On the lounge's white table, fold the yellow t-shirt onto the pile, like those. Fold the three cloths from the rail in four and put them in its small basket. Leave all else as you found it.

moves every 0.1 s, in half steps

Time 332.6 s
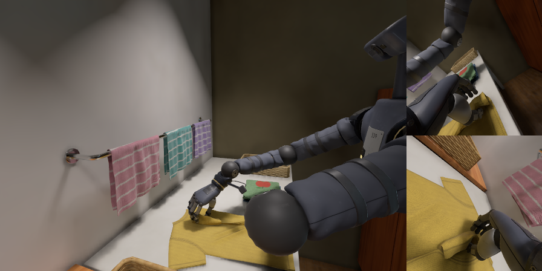C509 R496611436476597509421485441029t515525624i521569625m504569625r488570622l472571609e596563483 L572607430510594532470533411035t515478624i521429625m504428625r488428621l472426609e528543324

R508496507i500502500 L504488505469500510500m500497500
R507494506 L507490506469500510500t500504500i500496500m500496500r500496500l500496500
R506490504 L508494507470500511500e491424581
R504486505 L511496510470500511500e499430584
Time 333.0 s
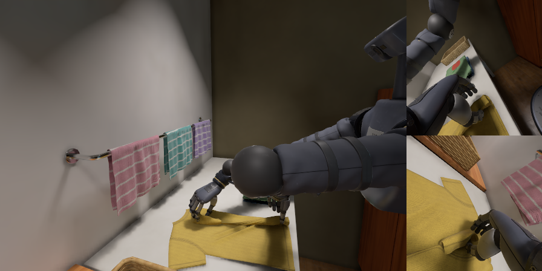C509 R497610437476597509421486441030t515524624i521570625m504570625r488570622l472572609e598563485 L573606430503599510469511406043t515482624i521424625m504424625r488424621l472421609e524528339

R503482503 L512496512467500510500
R503478503 L515498513469500510500
R505478502 L515500513470500511500e517462576
R505472502 L514498511470500511500e517484562
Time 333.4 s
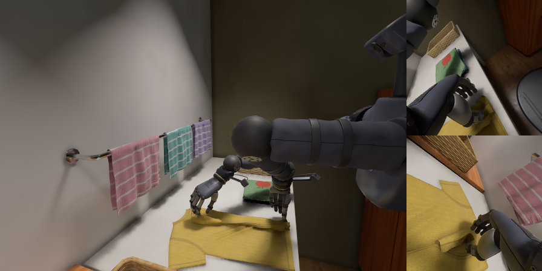C509 R498605438476597509421485441030t515524624i521570625m504570625r488570622l472572609e598560486 L575605432496599487469486406043t515482624i521424625m504424625r488423621l472421609e527516357

R505472502498500496500 L511500510474500510500e517498552
R506468508494500487500 L507504506483500506500e507512525
R508460514491500475500 L501506502e499518503
R509458516490500474500 L499510498e498520496
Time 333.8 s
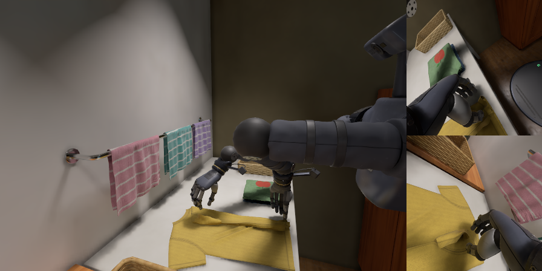C509 R500597440487599505419492442030t515524624i521570625m504570625r488570622l472572609e596556488 L576606432493597476470475408043t515482624i521424625m504424625r488423621l472421609e529518364

R510466513491500475500 L499514498
R510474513494500481500 L500512500
R508478512494500487500 L500510500
R509488509497500493500 L499506494
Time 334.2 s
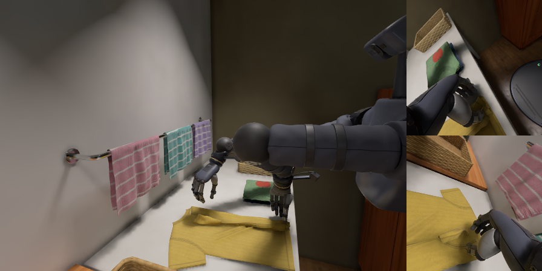C509 R502592443499600500419499442030t515524624i521570625m504570625r488570622l472572609e594551488 L576609432493597476470475408043t515482624i521424625m504424625r488423621l472421609e529521364

R509492509 L495502485e492514477
R511496510 L490500474e486522460
R515496513e512498517 L490502467e488518459
R516494515 L489500466
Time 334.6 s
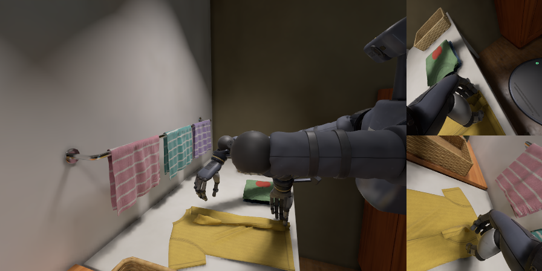C509 R505591445500600500419500442030t515524624i521570625m504570625r488570622l472572609e596552491 L574609427493597477470476408043t515482624i521424625m504424625r488423621l472421609e527524357

R514492516 L489500466
R515498513 L488504464
R512494512 L486502465
R511496510 L486502465
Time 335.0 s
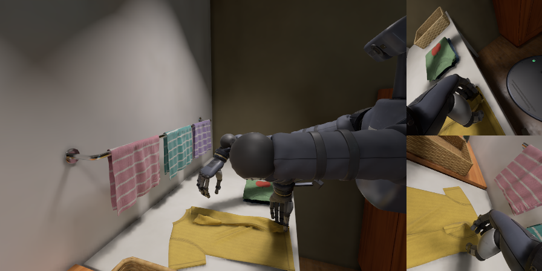C509 R508590448500600500419500442030t515524624i521570625m504570625r488570622l472572609e598551494 L572609419492597477470476408043t515482624i521424625m504423625r488423621l472421609e525524349

R511496510 L486502465
R511496510 L486502465
R509494511 L486502465
R512496512 L486502465
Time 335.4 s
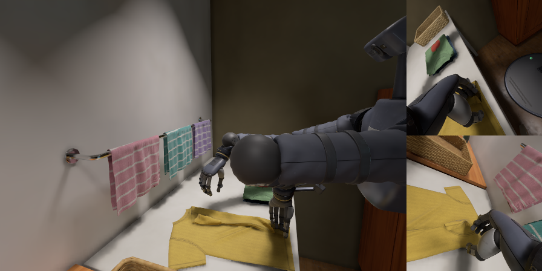C509 R510589450500600500419500442030t515524624i521570625m504570625r488570622l472572609e601551496 L569610411493597477470476408044t515482624i521424625m504423625r488423621l472421609e524523341

R515494513 L487500466
R516494515 L486494469e498484466
R516494517 L487484471e501476469
R516494517 L490478478
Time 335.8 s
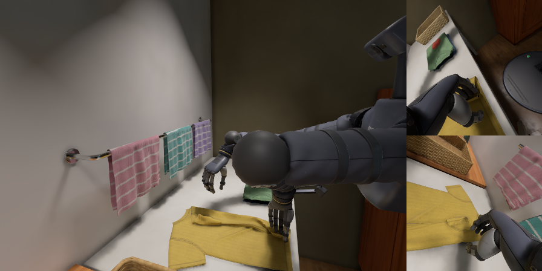C509 R513588454500600500419500442030t515524624i521570625m504570625r488570622l472572609e604550499 L566608405492597477470476408044t515482624i521424625m504423625r488423621l472421609e524520333

R515494513 L493476484
R511496510 L496480491
R508498507 L498486495
L499492498
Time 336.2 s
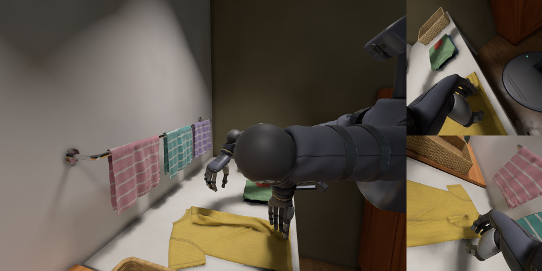C509 R515587456500600500419500442030t515524624i521570625m504570625r488570622l472572609e606550501 L565604403493597477470476408044t515482624i521424625m504423625r488423621l472421609e525517330

hold
hold
hold
R508500494500504500500t500499500m500501500l500501500 L487492486502498499500
R516500486500508500500r500501500 L473482470504496500500m500501500l500501500
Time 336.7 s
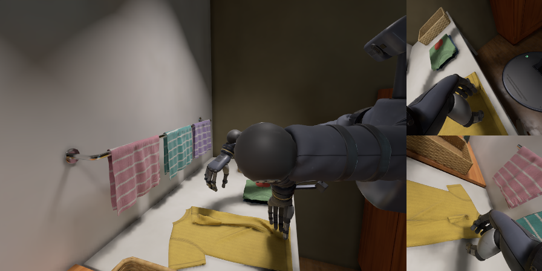C509 R516587456500600500418500443031t515524624i521570625m504570625r488570622l472572609e607550501 L564603402493597477470476408044t515482624i521424625m504423625r488423621l472421609e525516328

R526500475500512500500 L457474454504492500500
R533500465500516500500t500499500i500501500m500501500r500501500l501501500 L442468445506490499500t500499500i500501500r500501500
R536502459500520500500 L434468442505490498500
R537504457500522500500t500498500i500501500m500501500r500501500l500502500 L430470442505490498500i499500500e539480401
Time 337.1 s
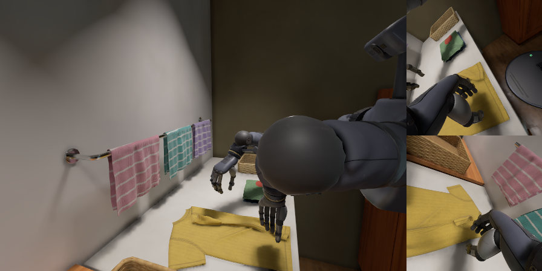C509 R522587449500600500412500452033t515523624i521571625m504571625r488571622l473573609e610552503 L553597391495598481476480405042t515482624i521425625m504424625r488424621l472422609e530512308

R539506451500522500500i500501500l500501500 L425474446508488499500i500501500m500501500e544500403
R540508447500522500500i500501500m500501500r500501500l500502500 L423478451508486499500i499500500r500501500l500501500e545520409
R540508438501522497500i500501500m500501500r500501500l500501500 L418482456508486499500t500499500i500501500
R539510432501524497500t501499500i500501500m500502500r500501500l500501500 L415486464508486499500
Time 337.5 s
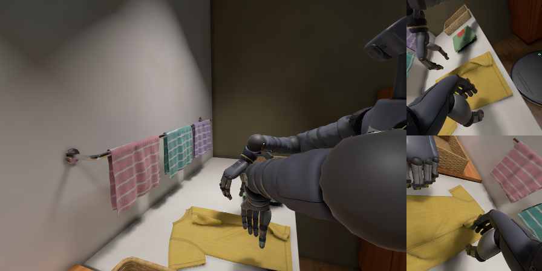C509 R531589438500600500405500467035t514522624i521572625m504572625r488572622l473575609e611556501 L537592380498599487485487402041t515481624i521425625m504425625r488425621l472423609e539514289

R541512426500526500500i500501500m500501500 L412490476508486499500t501495500i500502500m500502500
R543516421500528500500e474530461 L411496488506486499500t501500500i500499500m500501500r500501500l500501500
R542518417500526500500e467530451 L411504498506486499500t501500500i500501500
R537522417500524500500 L413512507504488500500t500501500
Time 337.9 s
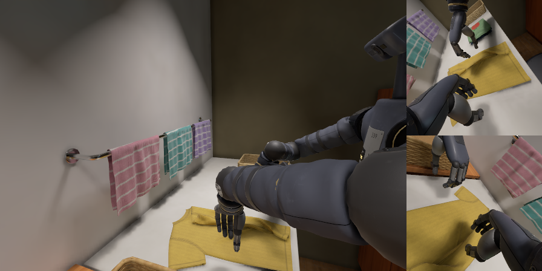C509 R540592422500600500401500487037t515521624i521573625m504573625r488573622l472575609e605562493 L518591377500600492496492400039t516480624i521426625m504426625r488426621l472423609e541516287

R532526415499522498500 L415518512504488500500i500501500
R529528414499522498500 L417522516505488502500
R526530416500520500500 L418528517505490502500e473514543
R523532415500518500500 L419532519504490500500
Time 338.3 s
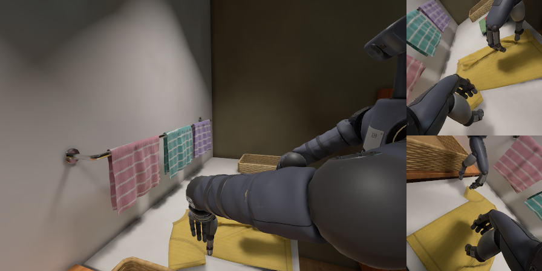C509 R547598403500600500400500503037t515521624i521573625m504573625r488573622l472575609e599571477 L500596380500600496504496400039t515480624i521427625m504426625r488426621l472424609e536519294

R521534416500518500500 L420534523503490501500
R521534416500518500500e480526412 L424538526503490503500t500499500m500501500
R519532421500516500500e478512422 L428538526503492503500
R514528430500514500500e473496435 L438534524503492501500
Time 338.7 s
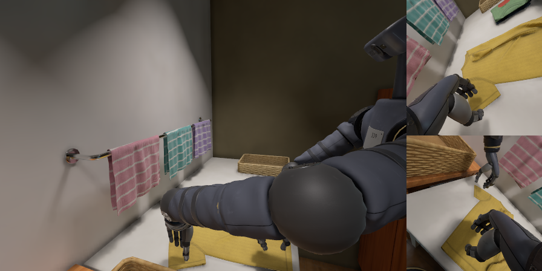C509 R552606384500600500401500517037t515521624i521573625m504573625r488573622l472575609e593576455 L482605385500600499511499401038t515479624i521427625m504427625r488426621l472424609e530528308

R510520449500510500500e480494450 L454526521503494501500
R507514466500506500500 L470518516
R505508482 L485510507501498502500
hold
